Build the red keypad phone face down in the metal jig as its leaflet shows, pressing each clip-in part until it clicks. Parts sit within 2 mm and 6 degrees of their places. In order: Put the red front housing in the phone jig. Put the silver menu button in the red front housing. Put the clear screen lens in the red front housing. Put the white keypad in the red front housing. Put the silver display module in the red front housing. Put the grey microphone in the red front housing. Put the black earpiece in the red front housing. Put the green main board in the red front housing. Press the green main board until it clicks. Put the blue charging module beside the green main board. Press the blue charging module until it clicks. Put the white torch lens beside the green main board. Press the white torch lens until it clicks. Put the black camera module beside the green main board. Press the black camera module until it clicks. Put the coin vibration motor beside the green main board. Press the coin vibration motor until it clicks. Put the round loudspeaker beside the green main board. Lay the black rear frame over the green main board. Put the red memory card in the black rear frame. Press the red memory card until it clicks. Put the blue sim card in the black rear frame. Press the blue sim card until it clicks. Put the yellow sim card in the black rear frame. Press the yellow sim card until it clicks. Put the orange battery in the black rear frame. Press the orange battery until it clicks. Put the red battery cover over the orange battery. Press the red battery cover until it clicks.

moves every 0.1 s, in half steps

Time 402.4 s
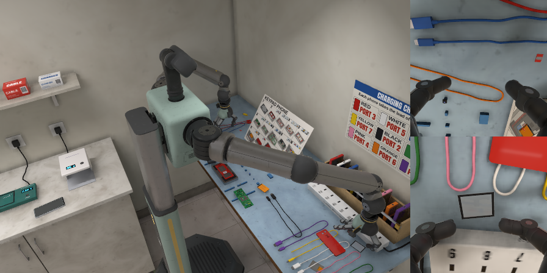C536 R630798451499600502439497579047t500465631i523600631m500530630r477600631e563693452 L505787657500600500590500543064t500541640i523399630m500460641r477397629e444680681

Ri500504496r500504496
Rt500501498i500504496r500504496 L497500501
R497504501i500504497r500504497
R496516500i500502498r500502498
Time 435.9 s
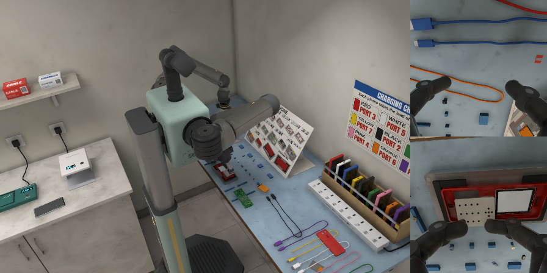C536 R501795572515599506455501589016t500479630i523601630m500513631r477599633e549686546 L505787657500600500590500543064t500541640i523399630m500460641r477397629e444679681

Rt500505499m500495500
Rt500505499m500495500
Rt500504500m500495500
Rt500504500m500495500
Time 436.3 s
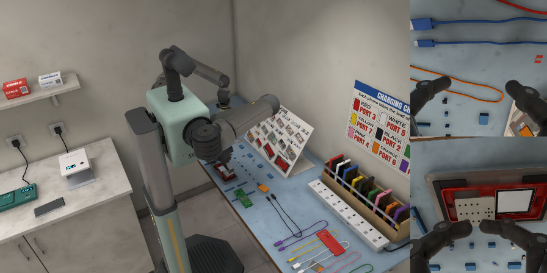C536 R501795572515599506455501589006t500484629i523601630m500508631r477599633e549686546 L505787657500600500590500543064t500541640i523399630m500460641r477397629e444679681

Rt500504500
Rt500501500m500506500r500503498
Rt500496500m500511500
Rt500492500m500514500r500504496
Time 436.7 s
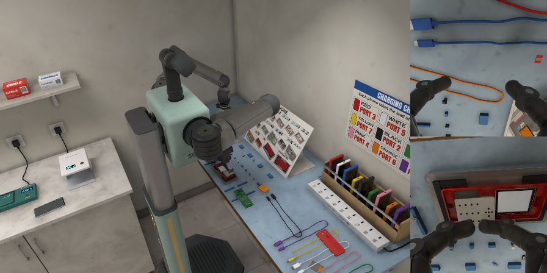C536 R501795572515599506455501589006t500486629i523601630m500510631r477600631e549686546 L505787657500600500590500543064t500541640i523399630m500460641r477397629e444679681

Rt500489501m500513500r500502498
Rt500488501m500512500
Rt500487501m500512500
Rt500488500m500511500
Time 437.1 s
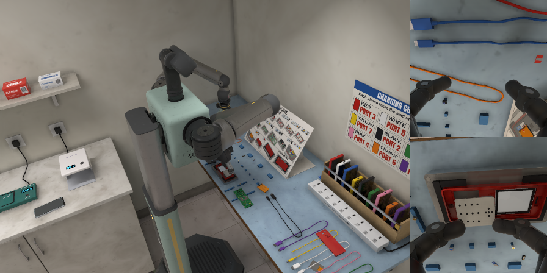C536 R501795572515599506455501589033t500474630i523601630m500525631r477602629e549686546 L505787657500600500590500543064t500541640i523399630m500460641r477397629e444679681

Rt500491500
hold
Rt500498500
hold
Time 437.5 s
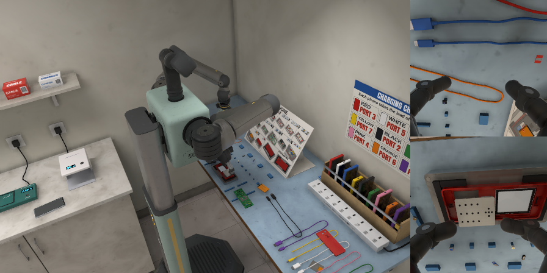C536 R501795572515599506455501589048t500466630i523601630m500532631r477602629e549686546 L505787657500600500590500543064t500541640i523399630m500460641r477397629e444679681

hold
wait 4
R502512496m500499500
R503524495500502500500t500501499
R501518494
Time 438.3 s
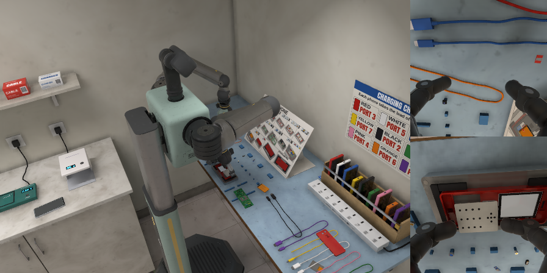C536 R502798571515599506456501590047t500467629i523601630m500532631r477602629e550689546 L505787657500600500590500543064t500541640i523399630m500460641r477397629e444679681

hold
R499502497
R501504498
R501506498
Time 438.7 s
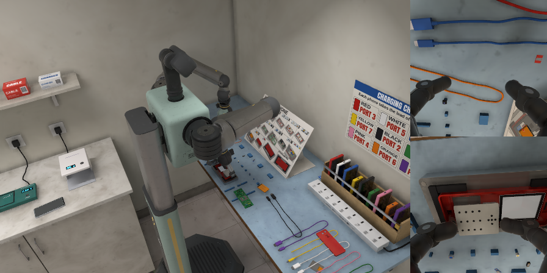C536 R502799571515599506456501590046t500467629i523601630m500531631r477602629e550689546 L504787657500600500590500543064t500541640i523399630m500460641r477397629e444679681

R501506498
R499504497
hold
hold
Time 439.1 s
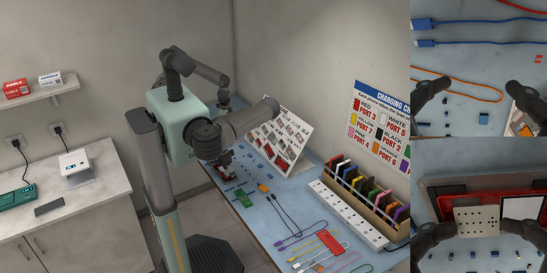C536 R502800571515599506456501590046t500467629i523601630m500531631r477602629e550690546 L505787657500600500590500543064t500541640i523399630m500460641r477397629e444679681

hold
Rt500502500m500497500
Rt500500501i500501499m500497499
Rt500501500i500498502m500495498r500495504
Rt500502500i500502498m500499500r500501500
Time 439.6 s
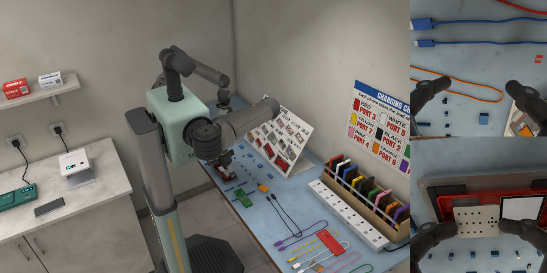C536 R502800571515599506456501590043t500468629i523600631m500529630r477600631e550690546 L505787657500600500590500543064t500541640i523399630m500460641r477397629e444679681

Ri500502498m500499500
Ri500502498m500496500r500502499
Rt500502499i500499501m500495499r500496503
Rt500501499i500498502r500494505
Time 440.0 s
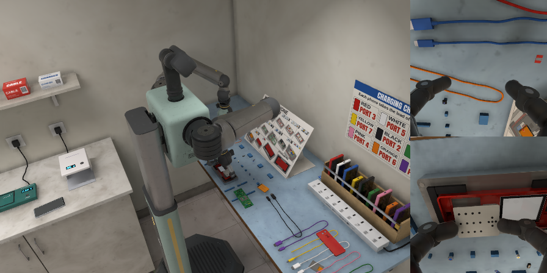C536 R502800571515599506456501590042t500468629i523600632m500528630r477600631e550690546 L505787657500600500590500543064t500541640i523399630m500460641r477397629e444679681

Rm500497500r500494505
Rt500501500m500498500
Rr500499501
hold
Ri500501499r500501499
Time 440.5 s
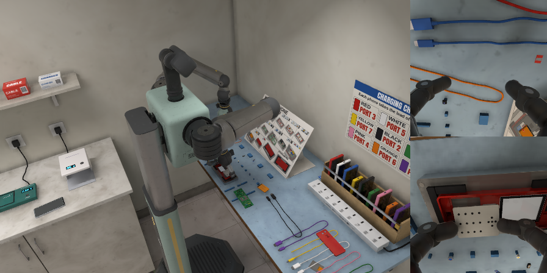C536 R502800571515599506456501590042t500468629i523599633m500528630r477596634e550690546 L505787657500600500590500543064t500541640i523399630m500460641r477397629e444679681

Rt500501500m500499500r500502498
hold
Rm500498500
hold
R499500497i500501499r500499501
R499498497
Rr500498502
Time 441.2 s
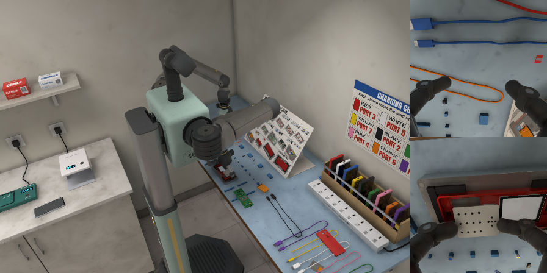C536 R502800571515599506456501590042t500468629i523598633m500528630r477598633e550690546 L505787657500600500590500543064t500541640i523399630m500460641r477397629e444679681

Ri500501499
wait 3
R499498497
hold
R499494497
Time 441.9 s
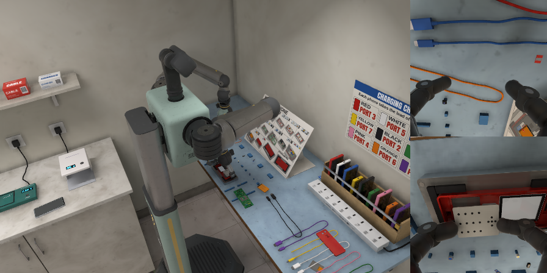C536 R502800571515599506456501590042t500468629i523598634m500527631r477596635e550690546 L505787657500600500590500543064t500541640i523399630m500460641r477397629e444679681

R499492497
R497488496
R497486496
hold
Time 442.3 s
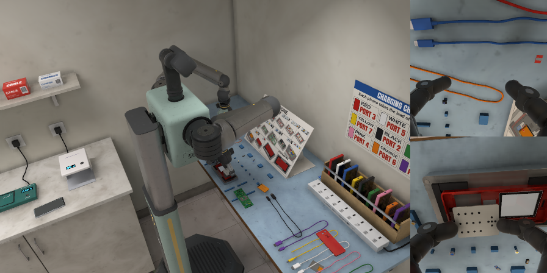C536 R502797571515599506456501590042t500468629i523597634m500527631r477596635e550688546 L505787657500600500590500543064t500541640i523399630m500460641r477397629e444679681

hold
hold
R496500495496500507500
R492502494493502517500
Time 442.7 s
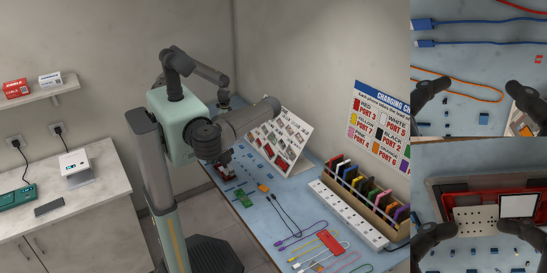C536 R501798571511599504456501590042t500468629i523597634m500527631r477596635e551689545 L504787657500600500590500543064t500541640i523399630m500460641r477397629e444679681

R493504492494502520500
R493504492494502520500
R494502494496502512500
hold
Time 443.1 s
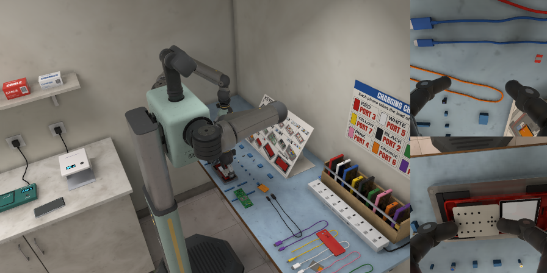C536 R500799570500600500458500591042t500468629i523597634m500527631r477596635e555691538 L505787657500600500590500543064t500541640i523399630m500460641r477397629e444679681

hold
hold
hold
hold
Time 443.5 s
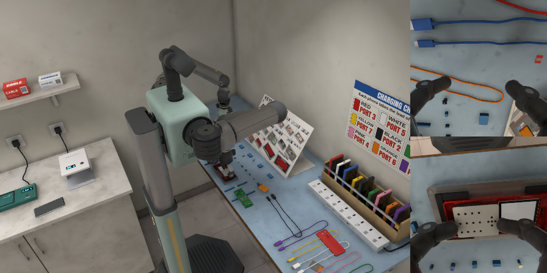C536 R500798570500600500458500591042t500468629i523597634m500527631r477596635e555691538 L504787657500600500590500543064t500541640i523399630m500460641r477397629e444679681

R500500496
R500502496
R499502497
hold
R499500497
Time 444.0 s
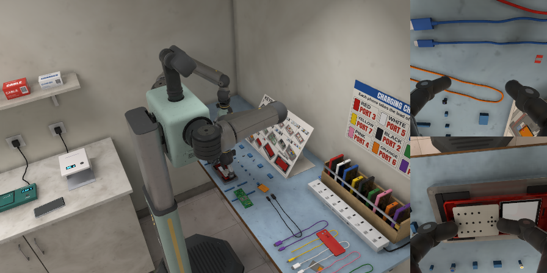C536 R500799570500600500457500591042t500468629i523597634m500527631r477596635e556691538 L505787657500600500590500543064t500541640i523399630m500460641r477397629e444679681

hold
hold
R499502497
R499504497
R499504497
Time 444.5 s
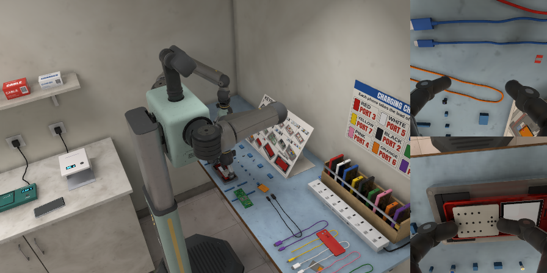C536 R500800570500600500458500591042t500468629i523597634m500527631r477596635e556692538 L505787657500600500590500543064t500541640i523399630m500460641r477397629e444679681

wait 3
Ri500501499
Rt500501500i500501500m500499500
Rt500499500m500501500
hold
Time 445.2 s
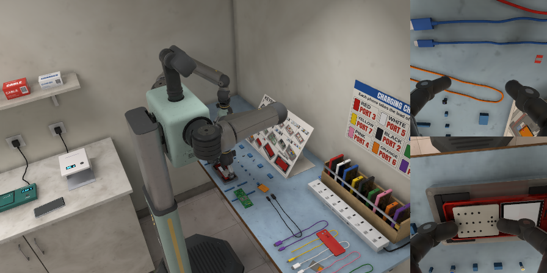C536 R500800570500600500458500591042t500468629i523596635m500528631r477596635e556692538 L505787657500600500590500543064t500541640i523399630m500460641r477397629e444679681

Rt500498500i500500501m500502500
Rt500497500i500498502m500502500
Rt500495503i500498502m500505502
Ri500499500
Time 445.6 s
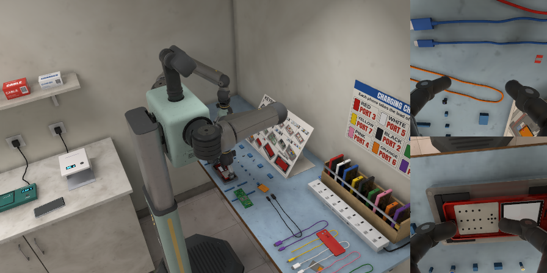C536 R500800570500600500458500591046t500466629i523596635m500530631r477596635e556692538 L505787657500600500590500543064t500541640i523399630m500460641r477397629e444679681

Rt500496503i500501499m500503501
Rt500496502
R500496496t500495502
R500484496
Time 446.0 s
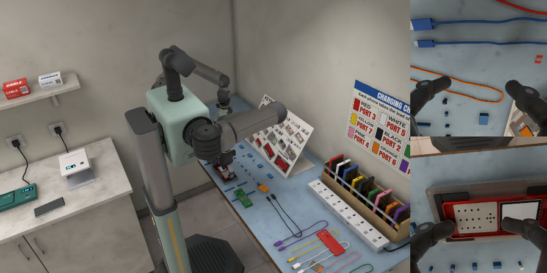C536 R500799570500600500458500591051t500464631i523594636m500533632r477596635e555691538 L504787657500600500590500543064t500541640i523399630m500460641r477397629e444679681

R500482496
R499488497t500501499i500505496m500501501r500503498
Rt500503499r500504496
Rt500504499i500507494r500505496
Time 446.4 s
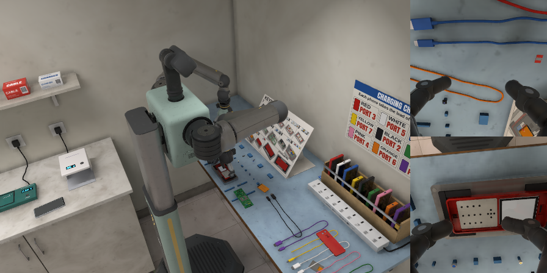C536 R500797569500600500458500591054t500462632i523596635m500534633r477598633e556690538 L505787657500600500590500543064t500541640i523399630m500460641r477397629e444679681

Ri500504496
Ri500504496r500503498
Rr500501499
R499494497 L499494497
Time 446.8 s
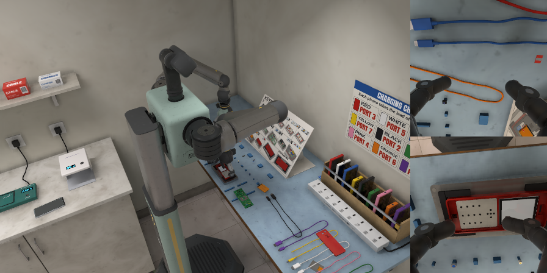C536 R500797570500600500458500591052t500464631i523597634m500534633r477601630e556690538 L505787657500600500590500543064t500541640i523399630m500460641r477397629e444679681

R499482497i500504496e500478500 L499480497e503484499
R499466497r500502498e500462500 L499464497e502468501
R499452497e500452500 L499450497e502458501
R499448497e501452498 L497446496e500454500
